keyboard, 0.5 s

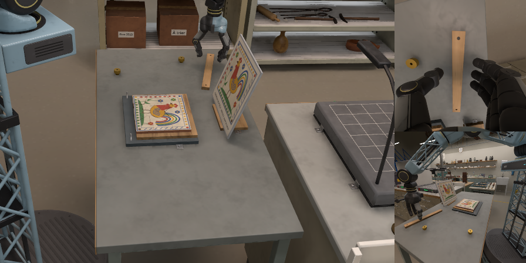R 131 950 1918, 3 100 0, 99 -3 -10, 64, tips 0 -52 177, 30 36 178, 0 36 178, -30 37 179. Base. Camera 1013, 4 58 81, 100 -7 0

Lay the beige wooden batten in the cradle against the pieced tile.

> x19 thumb 0 9 -1 index 0 -3 0 middle 0 -3 0 ring 0 -4 0
